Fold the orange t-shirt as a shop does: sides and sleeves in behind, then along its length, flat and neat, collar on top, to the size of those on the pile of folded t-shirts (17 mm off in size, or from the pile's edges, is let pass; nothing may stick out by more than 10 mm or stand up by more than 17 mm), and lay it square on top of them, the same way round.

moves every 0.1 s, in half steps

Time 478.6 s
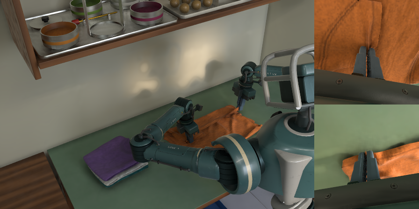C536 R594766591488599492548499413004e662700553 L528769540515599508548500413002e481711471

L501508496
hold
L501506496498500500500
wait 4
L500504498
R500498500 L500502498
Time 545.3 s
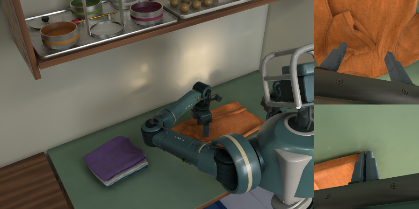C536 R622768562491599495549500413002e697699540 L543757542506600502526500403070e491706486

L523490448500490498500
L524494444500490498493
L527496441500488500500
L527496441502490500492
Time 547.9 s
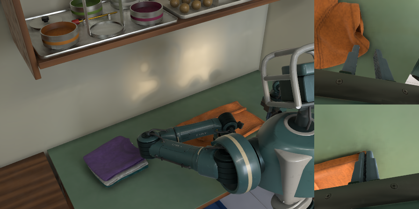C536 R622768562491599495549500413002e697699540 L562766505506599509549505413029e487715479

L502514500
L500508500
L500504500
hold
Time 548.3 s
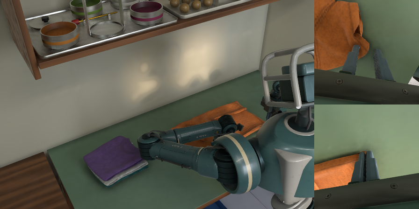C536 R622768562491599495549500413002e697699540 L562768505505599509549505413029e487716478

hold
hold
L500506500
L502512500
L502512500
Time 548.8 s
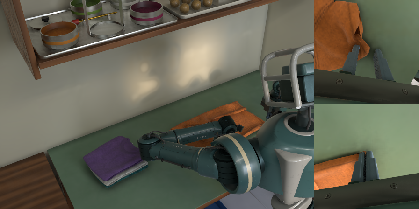C536 R622768562491599495549500413002e697699540 L562769505505599509549505413029e487717478

L500510500
L500508500
L500508502500500502494
L500506502
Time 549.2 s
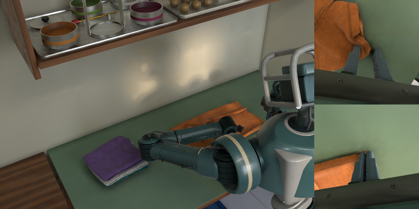C536 R622768562491599495549500413002e697699540 L562770505504599509549506413023e488717479

L497504503498500500491
L497504503
L499504504498500500493
L497504505
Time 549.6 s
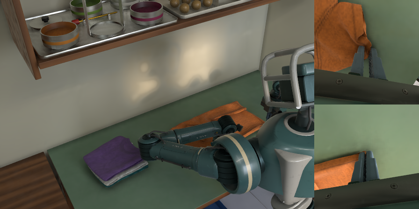C536 R622768562491599495549500413002e697699540 L561770506505600509549505413011e487717479

L498504501498500500496
L497504503
L497504505500500500495
L497504505
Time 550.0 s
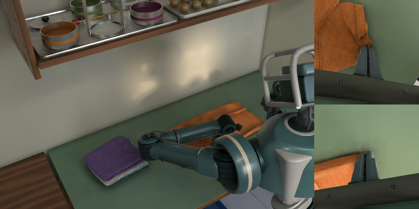C536 R622768562491599495549500413002e697699540 L561770507505600508549505413002e487717478

hold
L499504504
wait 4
L497500503
R500498500 L497496505
R500494502 L496488507
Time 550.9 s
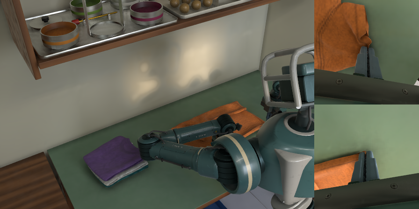C536 R622768562491599495549500413002e697699540 L561769507505600508549505413002e487716478

R499490504 L496480507502500500500
R499488506 L493472511
R496486507502500500500 L492468515502500500500
R496482509 L488464522502500500500
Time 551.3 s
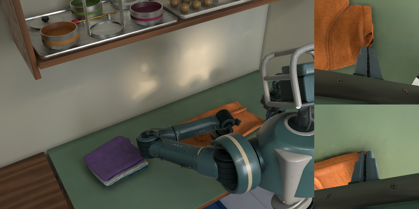C536 R622765563490599495549501413002e697698540 L559764510505599509549506413001e486713479

R495482511502500500500 L485460527
R492482515502500500500 L482460533502500500500
R492484517504500501500 L481462534504500501500
R492486517 L481468536504500501500
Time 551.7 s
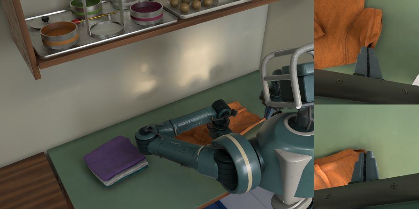C536 R620761566490599497549502413002e696697541 L555756516504599511549507413001e485708479

R491490518503500503500 L480470538504500501500
R491492518 L480474540
R491494520502500500500 L479476544504500501500
R490494522502500500500 L478480546
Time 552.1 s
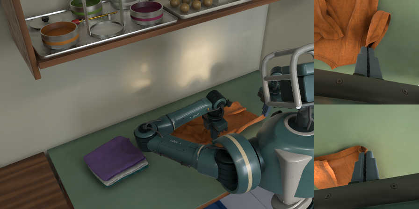C536 R619759570489599499548505413002e694697542 L551750525504599513549510413001e485705479

R489494520504500501500 L476484546504500501500
R489496520 L476486546
R488498522504500501500 L476490548504500501500
R490500522 L476498548504500501500
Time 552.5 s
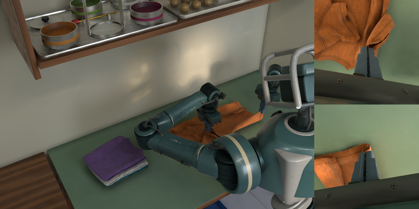C536 R616759574488599501548507413002e691697544 L545747534503599515548511413001e486704480

R491502520501500502500 L476504548
R489506520503500503500 L476510548504500501500
R489508520 L476514548
R489508520 L476516546504500499500
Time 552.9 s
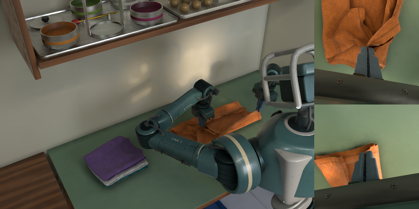C536 R614760579487599503549509413002e689698545 L540749544503599517548513413001e487704482

R491508520502500500500 L477518544
R489510518504500501500 L477524542504500501500
R489512518503500503500 L480528540
R492514517503500503500 L483532537504500501500
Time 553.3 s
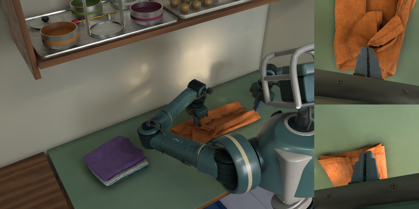C536 R611762582486599505548511413002e686699546 L535754553503598519548515414001e488706483

R494516515 L483534535504500501500
R493516511502500500500 L485532529
R494514509502500500500 L487528526502500500500
R496512507502500500500 L491524518
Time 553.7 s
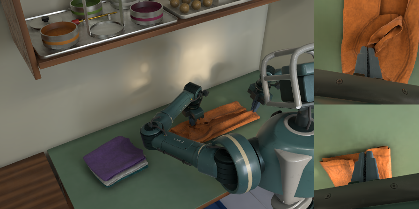C536 R610765585485599506548513413002e684700547 L532760559503598520548517414001e490709485

R499510506 L492520515502500500500
R499506504502500500500 L496514509
R500504502 L497510505502500500500
hold
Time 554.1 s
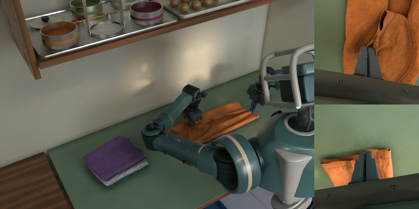C536 R610766586485599507548514414002e684701547 L530764561502598521548518414001e491710485

hold
hold
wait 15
R500502500501500502500 L500502502502500500500
R500502502503500503500 L500504502
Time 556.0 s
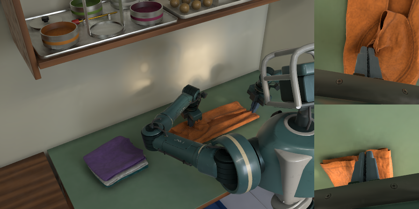C536 R610767586484598507548514414002e684701547 L530764561502598522548518414001e491711485

L500506502504500501500
R500502502504500501500 L499506504
hold
R500502500501500502510 L500502502501500502510
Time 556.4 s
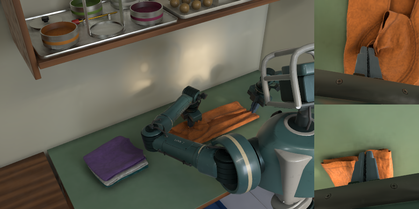C536 R610767586483598510548517414002e685701547 L530765562502597523548520414001e491711485

R500500502500500502507 L498500501501500502507
R497498503500500500506 L497500503500500500509
R497498505 L497498505
R496498507 L498498508
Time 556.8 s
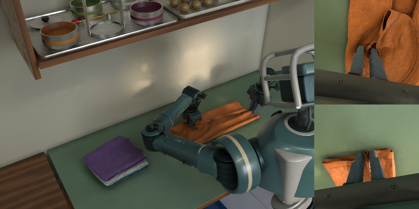C536 R609767587483598510548517414014e684701547 L529765563501597524548520414013e491711485

R496500507 L496498509
R496500507 L493500511
R495500511 L493500513
R493500513 L494500515
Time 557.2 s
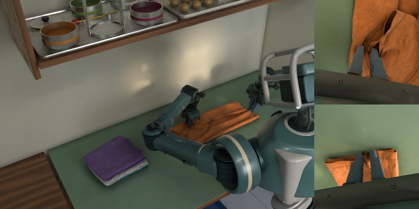C536 R608767589483598510548517414014e683701547 L528765565501597524548520414013e492711486

R493498513e488492505 L492498517
R493496511 L492496517
R493492511 L492492515
R495488511498500500500 L492488515498500500500
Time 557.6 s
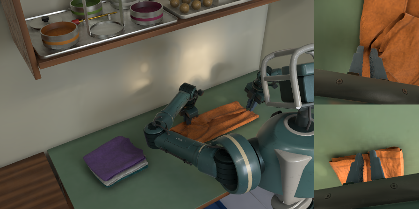C536 R607766591483598510548517414014e680700548 L526764568501597523548520414013e493710488

R496480509496500499500 L495480513496500499500
R496474507495500497500 L496474509495500497500
R497466503493500496500 L497466505491500496500
R498458501491500496500 L497458503491500496500
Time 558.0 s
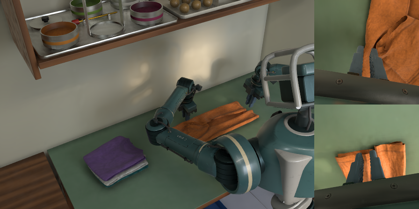C536 R606761593484599506548513413014e677698550 L525759570504598519548515414013e495708490

R500460502493500496500 L500460502491500496500
R500468500495500497500 L498470500493500496500
R500480500495500497500 L500478500495500497500
R500488500 L500486500
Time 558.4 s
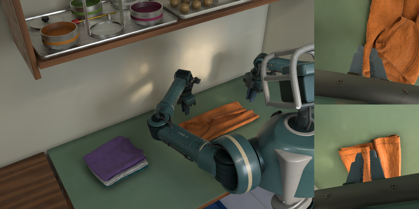C536 R606754593487599501548507413014e675695550 L525752570507599514549509413013e497704492

L500494500498500500500
R500498500
hold
hold
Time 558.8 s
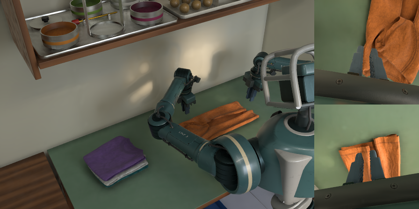C536 R606753593488599501548507413014e675695550 L525751570507599513548508413013e497704493

R500500502500502500500 L501502496500502502500
R499502504500506502500 L504502493500506502500
R496502507500512502500 L507500487501512504500
R493502511498518501503 L511502482500518506503
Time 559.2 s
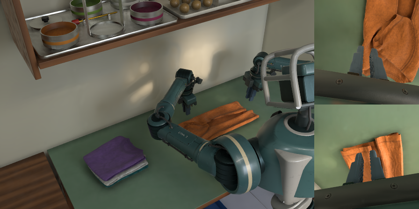C536 R605753594487599501543507410015e674695550 L526751568505599513543510410014e497704492

R488500514498524501500 L516502477500524510500
R485500517497530503500 L522504470499528512500
R483500520497530503500 L527502467499530512500
R480502522497530503500 L533502465499530512500
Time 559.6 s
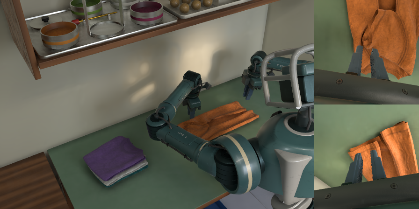C536 R602753598485599502523505403017e671696551 L532752562500599512522512403016e495703491

R474502520499532504500 L540504465499530512500
R472502520499532504504 L543506467499530512504
R469502517499530504500 L548504471499530512500
R467502517497530503504 L554504474499530512500
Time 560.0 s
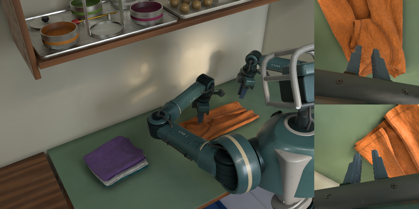C536 R596754602483599504500504400023e664696552 L541752556493599512500512401020e496703492

R464502514497532503500 L559506478499530512500
R462502511497532503500 L560504482499530512503
R462502505500530502500 L562504491501530513500
R461502501500530502503 L562504499501530513500
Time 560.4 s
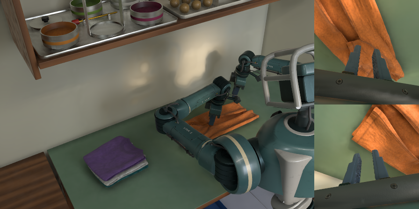C536 R588754603483598506477502403026e657697553 L554753553487598514476511403023e503702497

R462502495499532504500 L562504507499530512500
R465502491497532503500 L558504514499530512504
R467502486497530503500 L554504522499530512500
R467502484497530503503 L551504525499532512500
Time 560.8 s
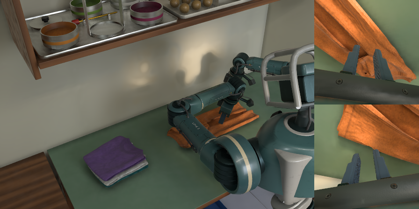C536 R580755601482598508455499411029e652697553 L566754557482597517455507411027e514700504

R469502482499530504500 L549502529501530511500
R469502482499532504500 L549502529501530511503
R471502483497532503500 L545504528501530513500
R475502484497530503504e484490500 L541504527501530513500
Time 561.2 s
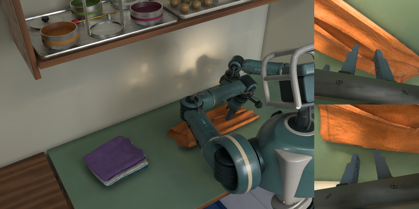C536 R574755597482598511436497423032e649696553 L576755564477595521435502424030e526699508

R477502486497530503500 L537504524499530512500
R481502487497530503500 L532502520500530510500
R482502489497528503500 L529502517501528511500
R484502490500524502500 L523502514502524509503
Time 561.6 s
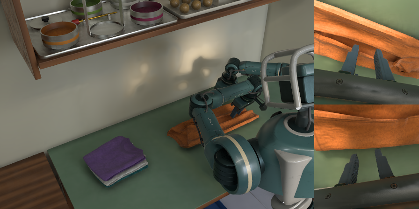C536 R570756594482598513421494438033e646695553 L583756568475593526421496439031e535698510

R487500493500518502500 L520502511500518506500
R491500494500512502500 L514502510499512504500
R495500497 L509502506
R497502497500502500500 L507502504
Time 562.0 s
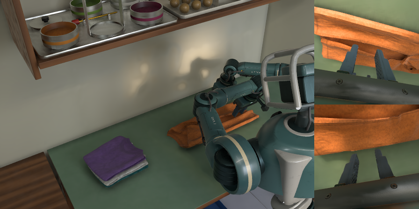C536 R568756593482597514417493445033e645695553 L585756570474593527417493445033e539698511

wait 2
R500500500
hold
B500499500
B501495497
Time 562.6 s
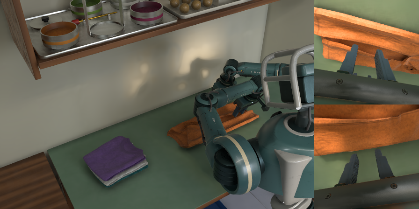C536 R568756593483598514417493445033e645695553 L586756570475593527417494445033e539698511

B503487492
B504479487
B505473484
B505471483
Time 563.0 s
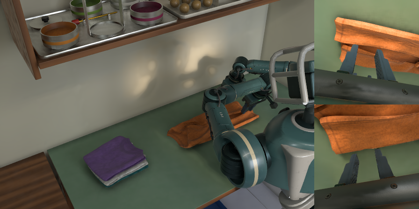C536 R582756599483597515415493448033e655695555 L599756576476593528415494448033e548698517

B505473484
B504478487
L498498500 B502487492
L498498500502500500500
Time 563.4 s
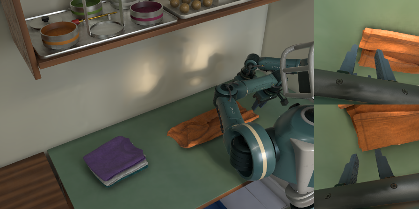C536 R595756604483597515413493451033e668695558 L611756580476593529413493451033e560698524

hold
hold
hold
hold
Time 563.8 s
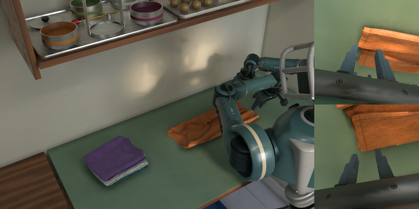C536 R594756604484597515413493451033e668695558 L610756580476592530413493451033e559698524

hold
R500504500 L500504500
R502510500 L502510500
R501518502 L501518502
R503524503 L501524502
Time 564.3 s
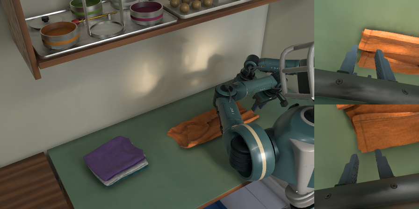C536 R594758604484597515413493451033e668696558 L610758580476592530413493451033e560699524

R503530503 L501528502500500502500
R503530505 L503528503
R503528505500502502500 L504528501
R503526503 L501526502500502500500
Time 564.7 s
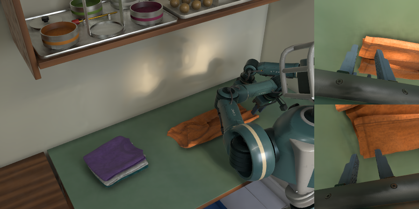C536 R595764605483597515413493451033e668699558 L611764580475592530413493451033e562702524

R503520503 L501520502
R501514502 L502514500
L500506500
hold
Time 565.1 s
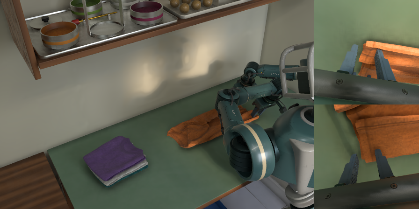C536 R595767605483597515413492452033e668701558 L611767581475592530413492452033e562703524

hold
R500500500
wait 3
R500504500 L498502501
R500510502 L497508503
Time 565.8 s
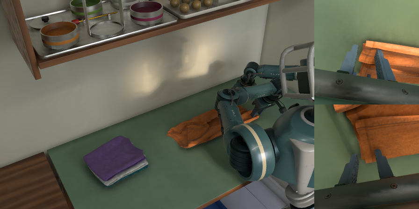C536 R595768605483597515413492452033e668701558 L610767581476592530413493452033e562703524

R498514501 L495514505
R498514501 L497514503
R498510501 L497510503
R500508502 L498508501
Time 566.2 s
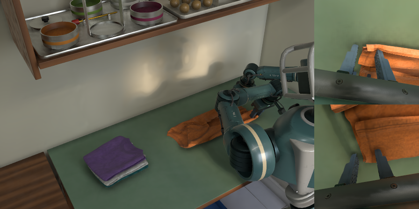C536 R595769606483597515413492452032e667702558 L610769581475592530413492452033e562704524

R500508502498500500500 L498508501498500500500
hold
R498506501500500500496 L498506501500500500495
R496506499500500502500 L496506501500500502500
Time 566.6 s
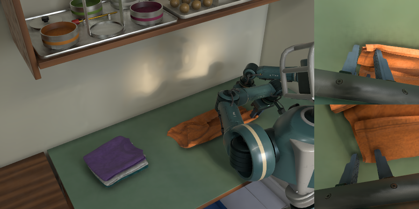C536 R595769605483597514413492451029e666702558 L609769581475592529413492451029e562704524

R496506499500500502493 L496506499498500501495
R496508499498500501500 L494506499497500503500
R496508499498500501493 L496506499499500504493
R496506499497500503500 L494506499499500504500
